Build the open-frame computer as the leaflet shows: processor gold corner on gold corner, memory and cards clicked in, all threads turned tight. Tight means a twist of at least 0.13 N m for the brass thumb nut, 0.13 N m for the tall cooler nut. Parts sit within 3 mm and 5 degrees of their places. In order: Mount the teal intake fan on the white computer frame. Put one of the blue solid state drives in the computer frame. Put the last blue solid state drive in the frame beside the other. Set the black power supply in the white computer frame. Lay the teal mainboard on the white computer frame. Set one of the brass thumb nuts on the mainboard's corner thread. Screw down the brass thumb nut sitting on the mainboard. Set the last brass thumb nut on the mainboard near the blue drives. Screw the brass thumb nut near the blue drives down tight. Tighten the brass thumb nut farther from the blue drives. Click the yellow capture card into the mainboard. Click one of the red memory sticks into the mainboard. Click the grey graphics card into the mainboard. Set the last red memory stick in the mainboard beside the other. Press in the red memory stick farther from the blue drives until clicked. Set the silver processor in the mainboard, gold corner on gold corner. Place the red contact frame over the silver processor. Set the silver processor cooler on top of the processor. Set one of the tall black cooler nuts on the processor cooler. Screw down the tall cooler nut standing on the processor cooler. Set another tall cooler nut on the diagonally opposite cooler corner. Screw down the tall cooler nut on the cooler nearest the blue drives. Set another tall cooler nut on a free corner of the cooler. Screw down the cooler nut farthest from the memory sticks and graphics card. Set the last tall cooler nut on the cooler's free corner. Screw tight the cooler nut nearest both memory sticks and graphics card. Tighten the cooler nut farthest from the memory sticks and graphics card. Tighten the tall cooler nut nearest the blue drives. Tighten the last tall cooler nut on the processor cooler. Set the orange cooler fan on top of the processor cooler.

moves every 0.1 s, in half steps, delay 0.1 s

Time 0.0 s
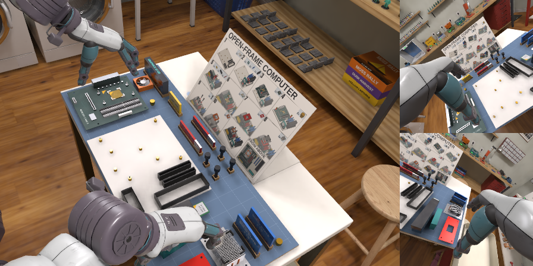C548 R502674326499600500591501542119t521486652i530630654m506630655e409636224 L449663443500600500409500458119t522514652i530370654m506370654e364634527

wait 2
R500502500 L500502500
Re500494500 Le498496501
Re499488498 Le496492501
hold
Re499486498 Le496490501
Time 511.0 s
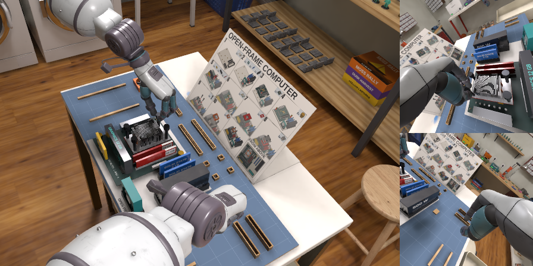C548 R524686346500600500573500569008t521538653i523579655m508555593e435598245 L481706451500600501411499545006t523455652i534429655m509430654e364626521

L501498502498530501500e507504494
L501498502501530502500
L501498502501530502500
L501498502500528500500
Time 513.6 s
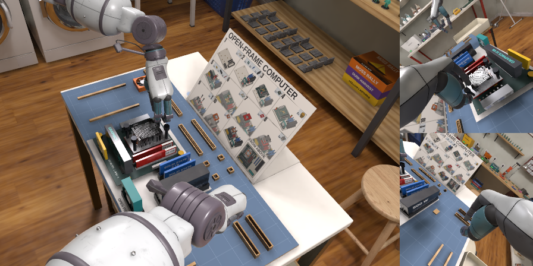C548 R524686346500600500573500569008t521538653i523579655m508555593e435598245 L481706451500600500457500590025t522464653i534419654m509419654e371634516

L500494500m500501500
L499492498
L499494498
L499496498
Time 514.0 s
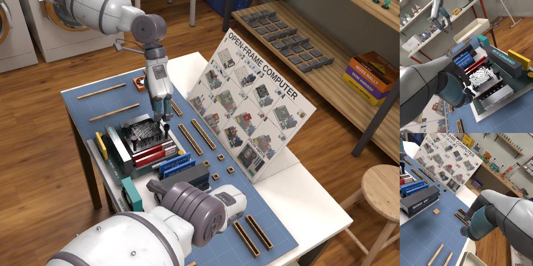C548 R524686346500600500573500569008t521538653i523579655m508555593e435598245 L481705451500600500457500590023t522464653i534420654m509420654e370633516

L502496499500494500500
L502498499500482500500
L500500500500464500500e482474518
L498502501500448500500e478452523
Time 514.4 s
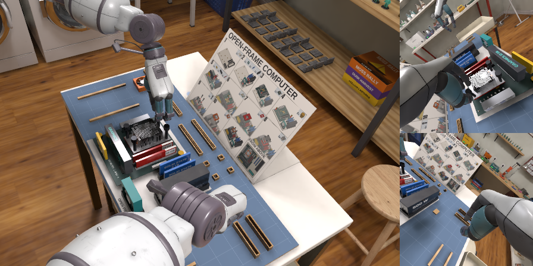C548 R524686346500600500573500569008t521538653i523579655m508555593e435598245 L481704451500600500449499586023t522464653i534420654m509420654e370633516

L498498501499440498500
L498500499499440498500
L498502499500442500500e485486513
L499502496500440500500e482526509
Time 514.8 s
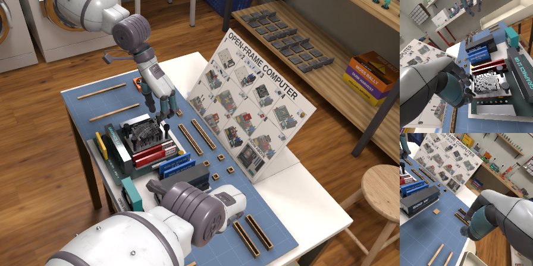C548 R524686346500600500573500569008t521538653i523579655m508555593e435598245 L481704451499600500415499552023t522464653i534420654m509420654e365623521

L499504498500436500500e480570504
L500502500501434498500e484586494
L500502500501442498500
L500500500501458498500
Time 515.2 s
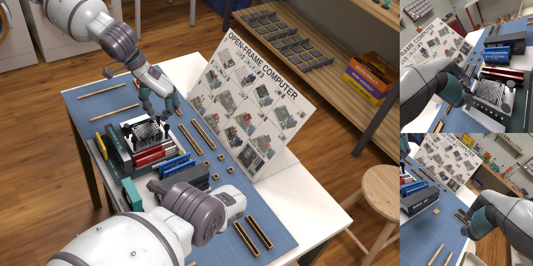C548 R524686346500600500573500569008t521538653i523579655m508555593e435598245 L481705451499600499400499510023t522464653i534420654m509420654e362637520

L499500498502478499500
L500502500502492499500
hold
hold
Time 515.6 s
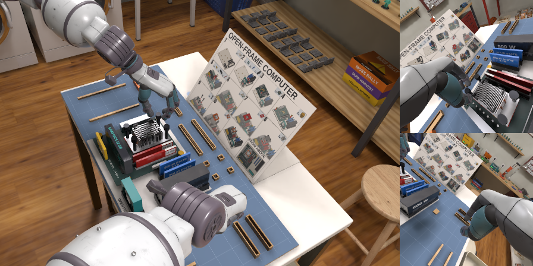C548 R524686346500600500573500569008t521538653i523579655m508555593e435598245 L481705451500600500400500499023t522464653i534420654m509420654e363638520

L498504501502500501500t500498499
L500508500t500495499i500503500m500504500
L500506500501500502500t499495500i500504500
Lm500505500
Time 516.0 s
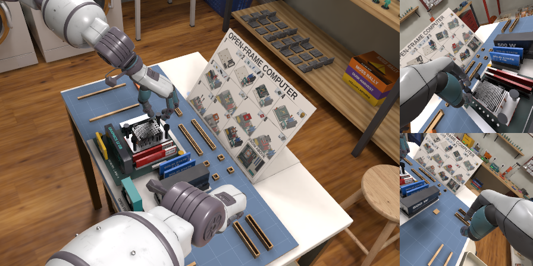C548 R524686346500600500573500569008t521538653i523579655m508555593e435598245 L481706451499600501400499499017t522460653i534422654m509423654e363638519

Lt500497500i500504500m500505500
L500500500t500496500i500504500m500505500
Lt500496500i500504500m500505500
Lt500501500i499500500m500501500
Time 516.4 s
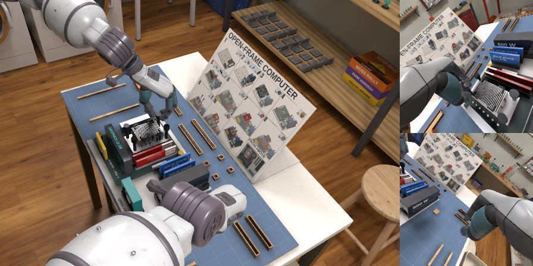C548 R524686346500600500573500569008t521538653i523579655m508555593e435598245 L481706451499600501400499499010t521457654i534426655m509428655e363638519

Lt501491497i499504499m500504498
Lt502480492i498509496m499509495
Lt502479492i498510496
L500500500500502500500t502481494
L500498500500514500500t502482494i498510497
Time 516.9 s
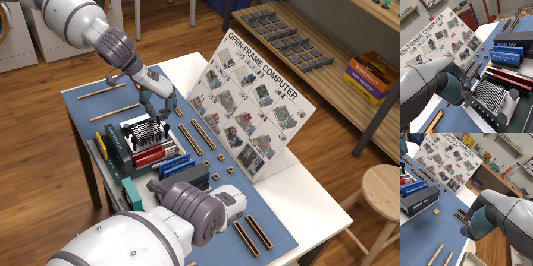C548 R524686346500600500573500569008t521538653i523579655m508555593e435598245 L481706451499600501400499500007t521455652i533426654m509429653e363638519

L500498500500530500500t502481494m500508497
L501498502500538500500t502481493i498511496
L501498502498538501500i498512496
L502498499498536501500t501479492i498513496m499509496e501484504
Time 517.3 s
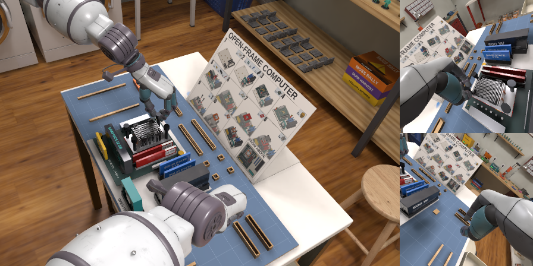C548 R524686346500600500573500569008t521538653i523579655m508555593e435598245 L481706451499600501402499521006t522454653i533426654m509430654e362637520

L502498499500534500500t501476490i498514495m499510495
L502498499500534500500t501474490i498515495m499510495
L502498499498534501500
L502498499498534501500t501475490
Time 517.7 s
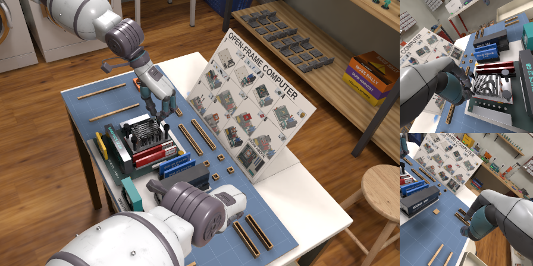C548 R524686346500600500573500569008t521538653i523579655m508555593e435598245 L481706451499600501412499548004t523454652i535428654m508431653e362635521

L502498499498532501500
L502498499500530500500e508500493
L500498500500530500500
L500498500500528500500
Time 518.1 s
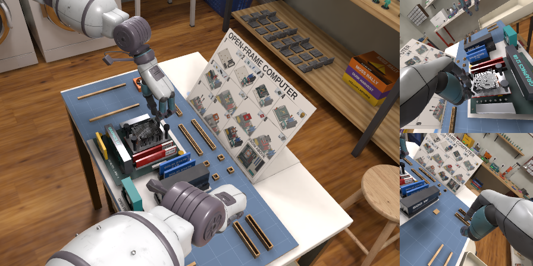C548 R524686346500600500573500569008t521538653i523579655m508555593e435598245 L481706451500600501426499567004t523454652i535428654m508431653e364636520

L499498498500528500500
L501498498501528502500
L501498498501526502500
L499498498500524500500
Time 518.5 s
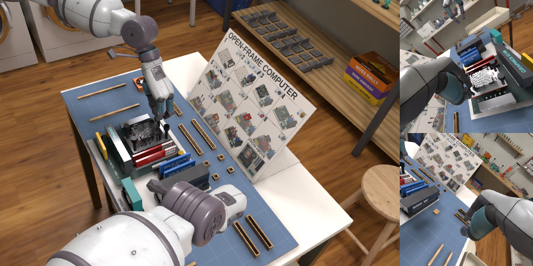C548 R524686346500600500573500569008t521538653i523579655m508555593e435598245 L481706452499600501440499580004t523454652i535428654m508431653e366638517

L499498498500524500500t500475490
L499498498501524502500e518500489
L499498498501522502500
L499498498501514502500
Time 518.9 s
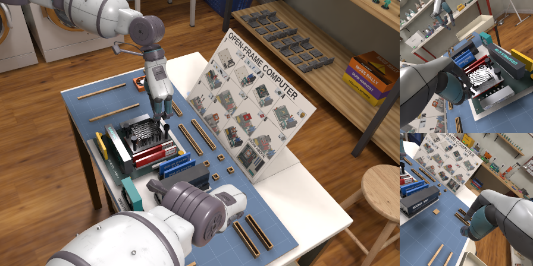C548 R524686346500600500573500569008t521538653i523579655m508555593e435598245 L481706452500600501455499589004t523454652i535428654m508431653e369639515

hold
Lt499476490i496514494
L498498499500500500500
Lt499481493i497511496m500506497
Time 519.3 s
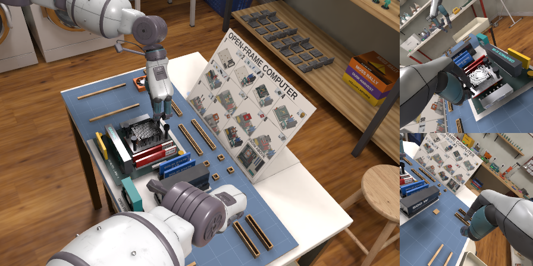C548 R524686346500600500573500569008t521538653i523579655m508555593e435598245 L481706452499600501457499590004t523454652i534427654m508431653e370639515

Lt500494498i500504499m500502499
Lt500501500i501500500m500499500
hold
Lt500501500i500499500m500499500
Lm500499500
Lt500502500i500497500m500497500
Lt500507500i499493500m501492500
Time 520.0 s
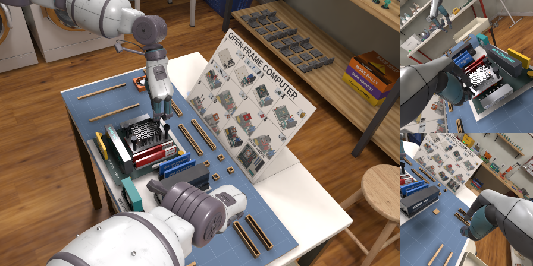C548 R524686346500600500573500569008t521538653i523579655m508555593e435598245 L481706452500600501457499590010t523457653i535425655m507428654e370639515

Lt499509500m501490500
L500500500t499506501i499497500m502491501
L500500500t499502500m501497501
Lm500501501
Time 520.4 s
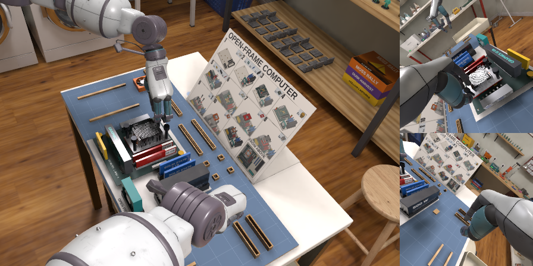C548 R524686346500600500573500569008t521538653i523579655m508555593e435598245 L481706451499600501457499590025t522464653i534419655m509418654e370639515

Lm500502500
L500498500
L500496500
L500494500
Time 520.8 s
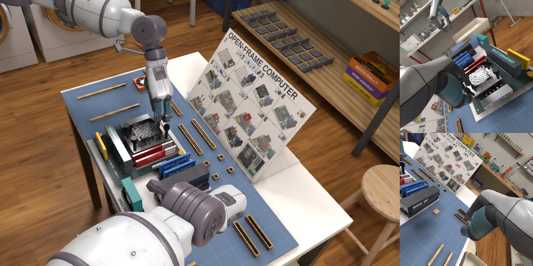C548 R524686346500600500573500569008t521538653i523579655m508555593e435598245 L481705451499600501457499590023t522463653i534420655m509420654e370639515

L501494498
L501494498
L499496498500498500500
L500498500500488500500
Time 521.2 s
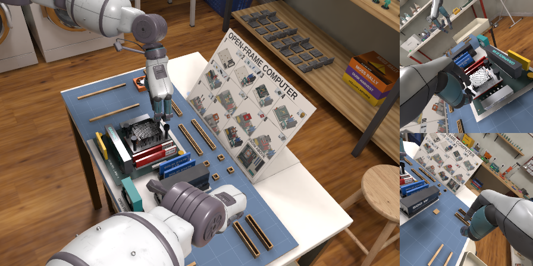C548 R524686346500600500573500569008t521538653i523579655m508555593e435598245 L481704451499600501456499590023t522463653i534420655m509420654e370639515

L500500500500474500500
L501500502500456500500e475480522
L498500501500440500500
L498500499499434498500
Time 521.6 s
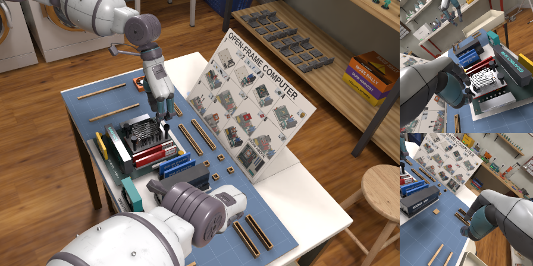C548 R524686346500600500573500569008t521538653i523579655m508555593e435598245 L481704451498600501431498573023t521464653i534420655m509420654e366635519

L498504499499436498500e471516515
L499502498499436498500e472556504
L498504499502430499500e477580492
L498504501502428499500
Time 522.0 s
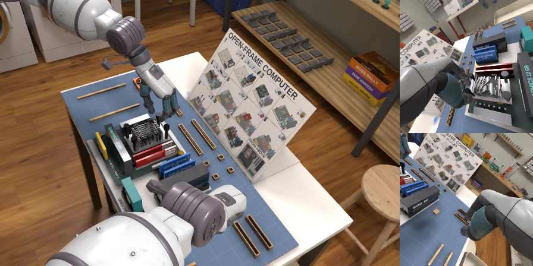C548 R524686346500600500573500568008t521538653i523579655m508555593e435598245 L481705451498600500408498539023t521464653i534420655m509420654e361639520

L500500500501440498500
L502498499503458497500
L499502498502478499500
L500502500502492499500
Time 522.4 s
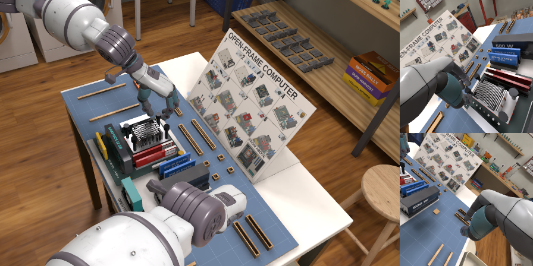C548 R524686346500600500573500569008t521538653i523579655m508555593e435598245 L481705451499600500400499501023t521464653i534420655m509420654e361648518

hold
hold
L502502499i500501500m500501500
L501506498t500497500i500505500m500505500
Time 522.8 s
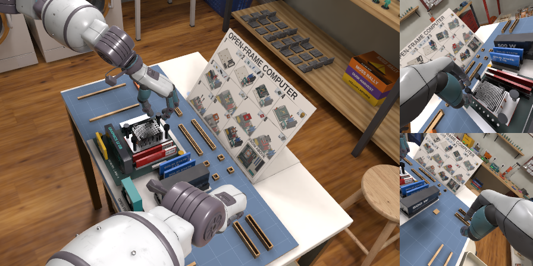C548 R524686346500600500573500569008t521538653i523579655m508555593e435598245 L481705451499600500400499499023t521464653i534420655m509420654e361649518

L499506498501500502500
L500502500t500497500i500505500m500505500
Lt500497500i500505500m500505500
Li500505500m500505500
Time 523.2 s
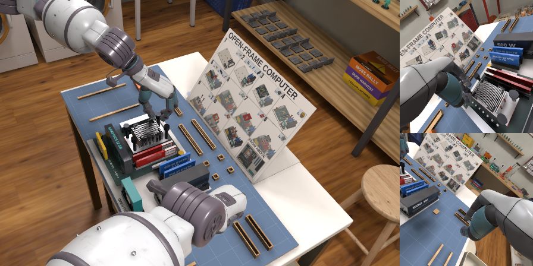C548 R524686346500600500573500569008t521538653i523579655m508555593e435598245 L481706451499600501400499499015t522461653i534425655m509425655e362649517

Lt500497501i500506500m500501500
Lt500497501i500501500
Lt500496500
Lt500495498i499505498m500504498
Lt501485494i498511496m499510496
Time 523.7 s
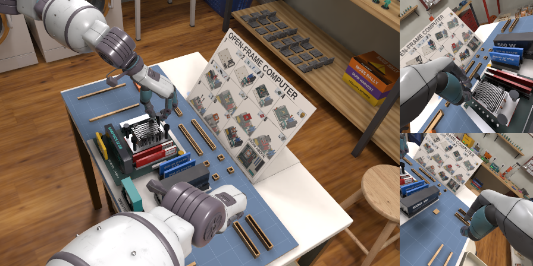C548 R524686346500600500573500569008t521538653i523579655m508555593e435598245 L481706451498600501400499499009t522457654i534428655m509427655e362649517

L500500500500502500500t502481493i497514495m499512495
L500500500500516500500t502480493
L499498502500530500500t502482493i497511496m499509496
L499498502500536500500t502480493m499509496
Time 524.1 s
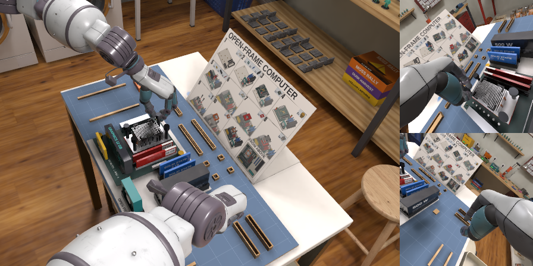C548 R524686346500600500573500569008t521538653i523579655m508555593e435598245 L481706451499600501401498510006t523456653i534430655m509429654e361648518

L501498502498538501500t501478492i497513495m500511495
L501498502498538501500t501476491i497515495m500511495
L501498502498536501500t500474490i497516494m500512495e500484506
L501498502500534500500t499477491i497514494m499510495
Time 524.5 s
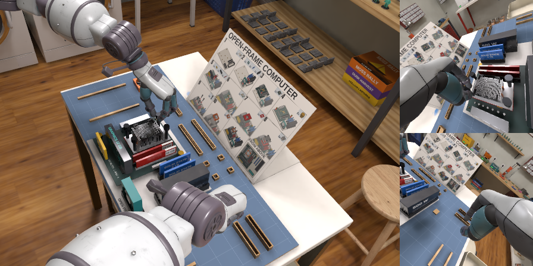C548 R524686346500600500573500569008t521538653i523579655m508555593e435598245 L481706451499600501407498537005t524455653i534430655m509430654e360646519

L501498502500534500500t498481493i497512495m500508496
L501498502498534501500t499478492i497513495m500509495
L501498502498532501500t499476491i497514495m500511495
L500498500500530500500t499474489i496515494
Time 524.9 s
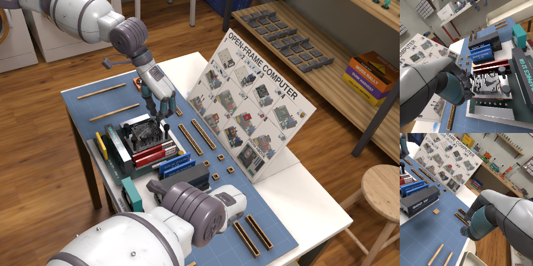C548 R524686346500600500573500569008t521538653i523579655m508555593e435598245 L481706451499600501419499558005t524455653i535430655m509430654e361645519

L500498500500530500500
L500498500498530501500t498475490i496516494
L500498500498528501500t497475490e514496492
L500498500501528502500
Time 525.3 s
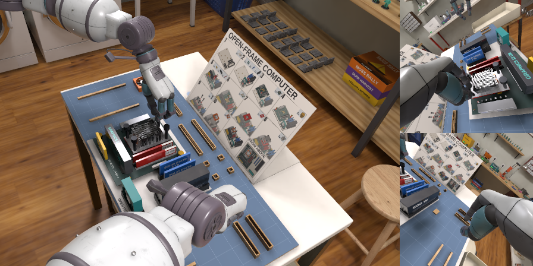C548 R524686346500600500573500569008t521538653i523579655m508555593e435598245 L481706451500600500431500572005t525455653i534429655m509431654e363646517

L500498500501526502500
L500498500501526502500
L498498501500524500500
L498498501500524500500
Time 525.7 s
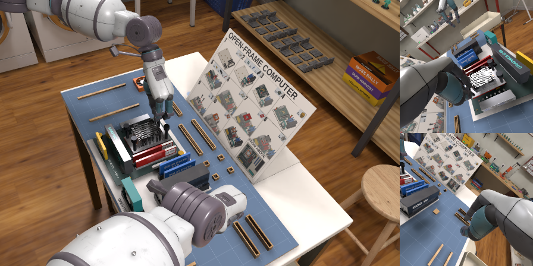C548 R525686346500600500573500568008t521538653i523579655m508555593e435598245 L481706451500600500448500585005t525455653i534429655m509431654e367647515

L498498501501522502500
L500498500501514502500t495475490
hold
hold
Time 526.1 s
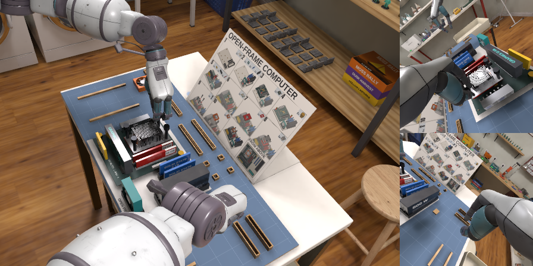C548 R524686346500600500573500569008t521538653i523579655m508555593e435598245 L481706451500600500457500590005t524455653i534429655m509431654e369647513

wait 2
Lt497487496i498509497m500505498
Lt500499500i500501500m500501500
Lt500501500i500499500m500499500
L498498501
Lt500500499i499499499m500499499
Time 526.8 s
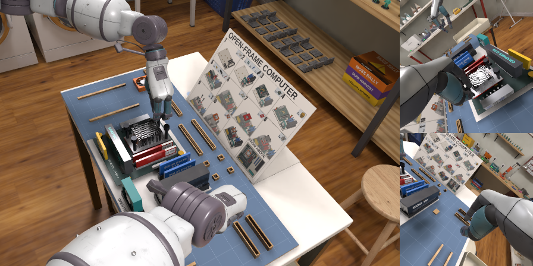C548 R524686346500600500573500569008t521538653i523579655m508555593e435598245 L481706451500600500457499590008t525457653i535427656m508429655e369647513

Lt500501499m500499499
Lt500505500i499496500m500495500
Lt498509500i499491499m500491499
Lt498507501m500490500
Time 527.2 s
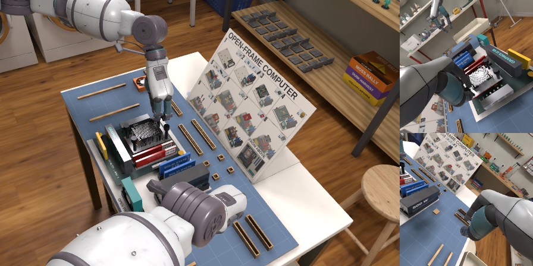C548 R524686346500600500573500569008t521538653i523579655m508555593e435598245 L481706451499600501457499590015t524460653i534424655m509425654e369647513

Lt498503500i500496499m500495500
Lt498500500i501500500m500499500
Lm500502500
Li500501500
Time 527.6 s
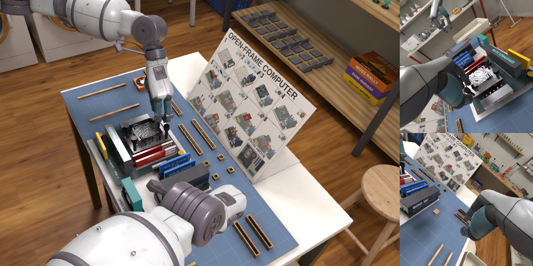C548 R524686346500600500573500569008t521538653i523579655m508555593e435598245 L481706451499600501457499590025t522465653i534419654m509419654e369647513

L499498498
L499496498
L502494499
L502494499
L501494498
